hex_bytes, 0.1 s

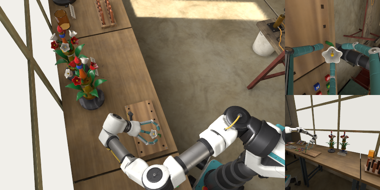R 76 1191 425, 70 71 7, 69 -63 -37, 54, tips 0 -33 199, 29 17 199, -29 17 200. Base. Camera 1289, 1 87 49, 100 -1 0

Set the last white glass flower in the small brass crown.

800800800800800800BA780081A8007E67F380081A7F3800800800800
